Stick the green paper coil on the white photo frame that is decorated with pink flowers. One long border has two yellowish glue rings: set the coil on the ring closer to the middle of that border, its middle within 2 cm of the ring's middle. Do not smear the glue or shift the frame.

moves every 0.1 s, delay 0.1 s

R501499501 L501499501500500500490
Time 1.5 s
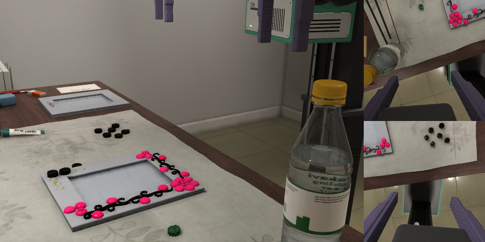C518 R490515477500600500472500596080e495466548 L532516381500600500472500596080e603474398

L497503503
L489508505500499500479
L480517506
R500500502 L473526504500499500490
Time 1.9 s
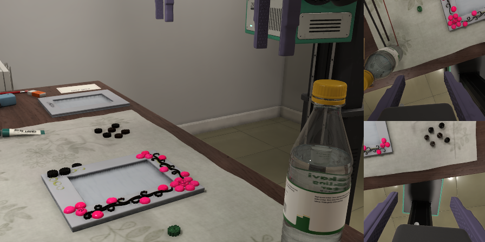C518 R490515477500600500472500596080e495466548 L527521382500600500472500596059e598478396

L470532501500498501500
L471536496499498501489
L473537492
L475538490499499500490
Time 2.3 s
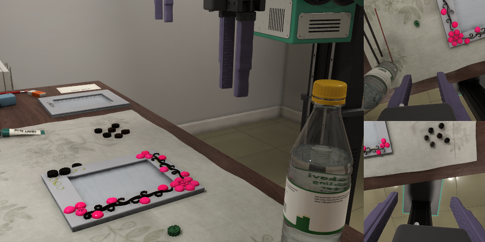C518 R490515477500600500472500596080e495466548 L514537380500600501469499595038e585498392

L476538489499498500500
L477539488
L478540488499499501500
L479540489499498501500
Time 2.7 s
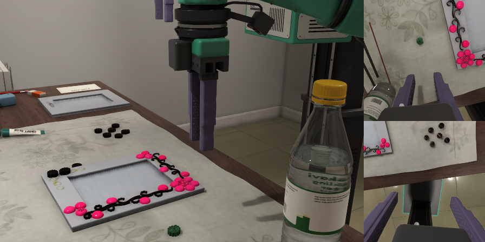C518 R490515477500600500472500596080e495466548 L504554375501600501467499594028e574510394

L482539491
L486535494498499501500
L492528496498499501500
L497519498499499501500
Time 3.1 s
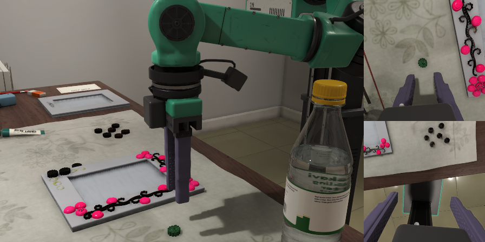C518 R490515477500600500472500596080e495466548 L497570372501600501465500594028e567516398

L499510500
hold
L501499501
hold
hold
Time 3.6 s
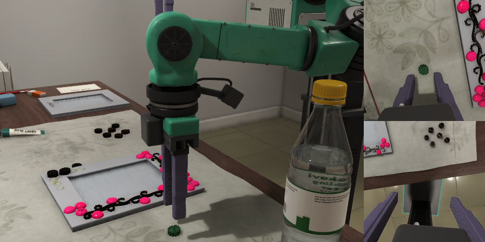C518 R490515477500600500472500596080e495466548 L497573372500600500464500593028e567517398

hold
hold
L502497502
hold
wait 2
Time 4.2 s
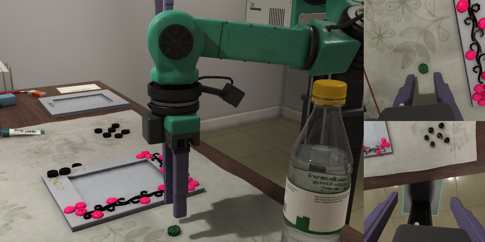C518 R490515477500600500472500596080e495466548 L497573372500600500464500593028e567517398

L500506501
L499513500
L499516500
L500515500
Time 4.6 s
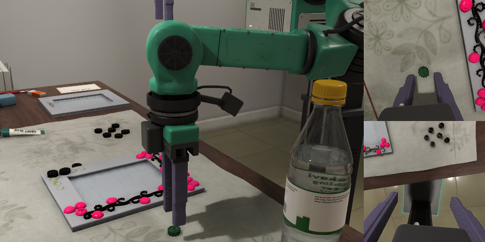C518 R490515477500600500472500596080e495466548 L497578371500600500464500593028e566519399

L500511501
L501507501
hold
hold
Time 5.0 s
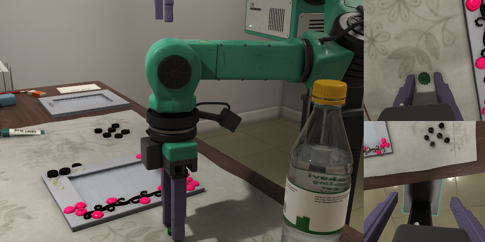C518 R490515477500600500472500596080e495466548 L497582371500600500464500593028e566520400

L501499502500500500497
hold
L501499501
L501499501500500500497
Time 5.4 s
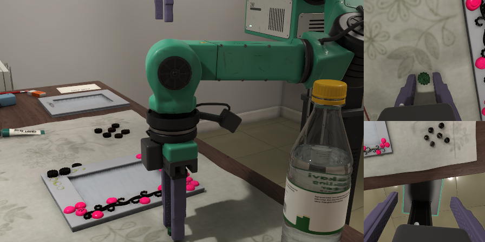C518 R490515477500600500472500596080e495466548 L497582371500600500464500593025e566520400

hold
L501498501499500500497
hold
L501499501500500500497
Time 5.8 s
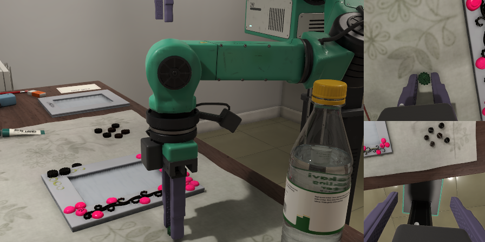C518 R490515477500600500472500596080e495466548 L497582371500600500464500593020e566520400

hold
hold
L501499502500500500497
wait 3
L498489503
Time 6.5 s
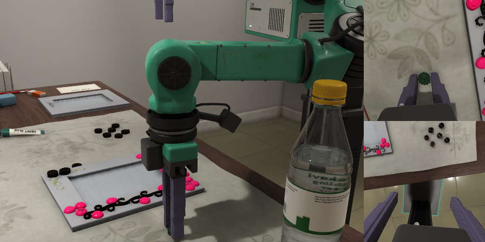C518 R490515477500600500472500596080e495466548 L497582371500600500464500593019e566520400

L495480507
L486475517500499500500
L477473526500498500500
L471477533500497500500
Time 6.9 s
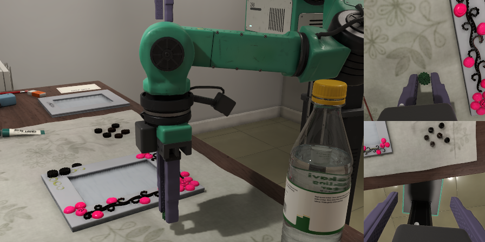C518 R490515477500600500472500596080e495466548 L492574376500600500463500593019e561519401

L469483536500496500500
L468489537500496500500
L467492537500497500500
L467494537500497500500e469496520
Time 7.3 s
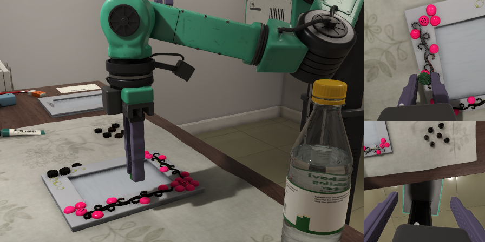C518 R490515477500600500472500596080e495466548 L478567392500600500458500591019e548520407

L467496538500496501500e469494521
L467499538499496501500
L468502537499497500500
L470505534500497501500
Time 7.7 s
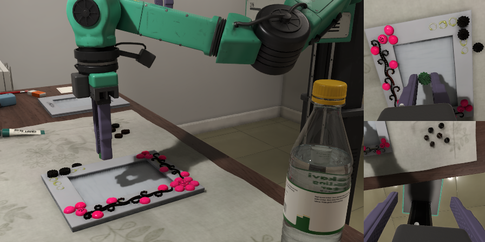C518 R490515477500600500472500596080e495466548 L463567408501600500453500589019e534517419

L475506529500496501500
L484508520500497501500
L491508511500498501500
L497505504
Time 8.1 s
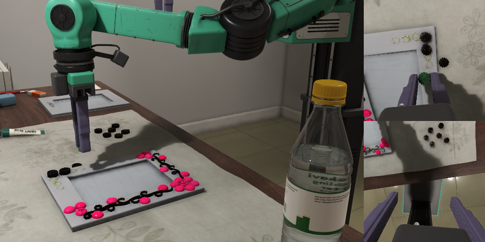C518 R489515477500600500472500596080e495466548 L453570419501600500449500586019e527513428

hold
hold
hold
hold
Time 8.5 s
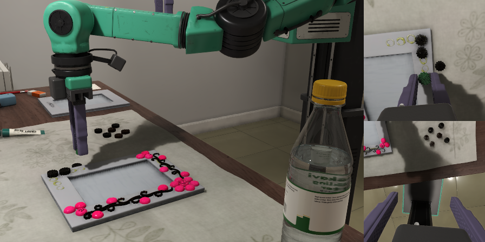C518 R490515477500600500472500596080e495466548 L452571419500600500449500586019e526513429

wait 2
L503500501
hold
L502499501
hold
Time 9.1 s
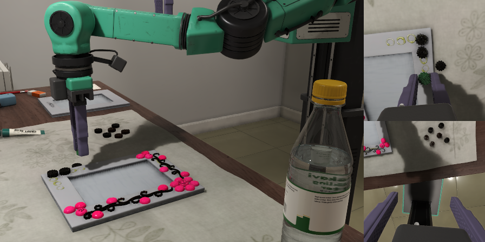C518 R490515477500600500472500596080e495466548 L452571419500600500449500586019e527514428

hold
L502505502
L502512503
L501514503
L501511502
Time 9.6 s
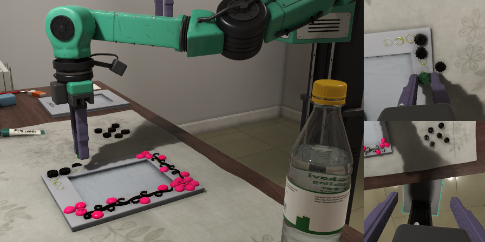C518 R490515477500600500472500596080e495466548 L452575420500600500449500586019e526515430

L502508501
L502505501
L502503501
L502502501
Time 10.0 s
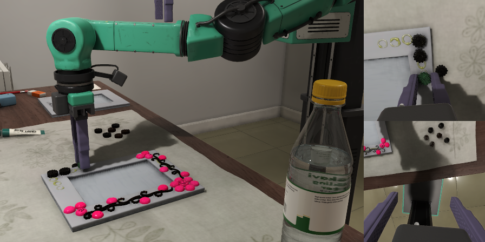C518 R490515477500600500472500596080e495466548 L452579420500600500449500586019e526515431

hold
L502499500500500500510
hold
hold
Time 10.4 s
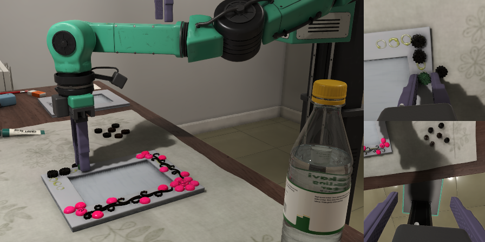C518 R490515477500600500472500596080e495466548 L452579420500600500449500586029e526515431

hold
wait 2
L502490501
L503480501500500500525
L506470502
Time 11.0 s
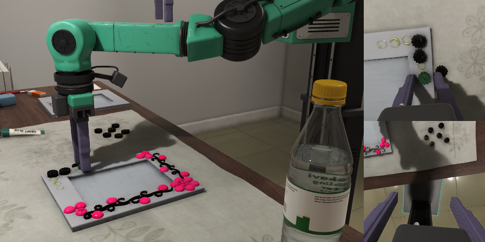C518 R490515477500600500472500596080e495466548 L452577420500600500449500586029e527515430

L508463503500500500540
L511463503
L513468504e506497488
L512478504e505498490
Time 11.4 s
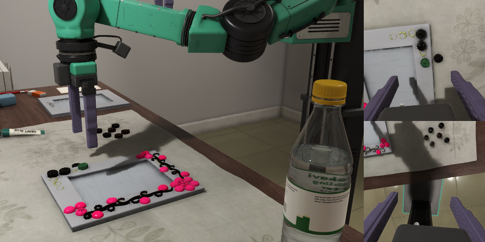C518 R490515477500600500472500596080e495466548 L455562421499600500449500586080e530515423

L510486503
L506493502
hold
hold
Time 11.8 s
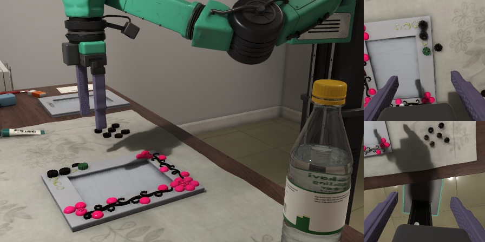C518 R490515477500600500472500596080e495467548 L459557421500600500449500586080e531515422

hold
hold
hold
hold
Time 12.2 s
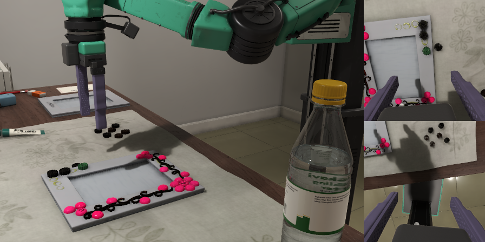C518 R490515477500600500472500596080e495466548 L458557421500600500449500586080e531515422

hold
hold
hold
hold
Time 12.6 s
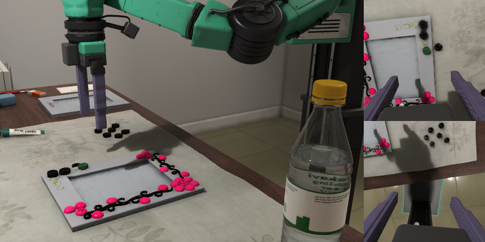C518 R490515477500600500472500596080e495466548 L458557421500600500449500586080e531515422

done
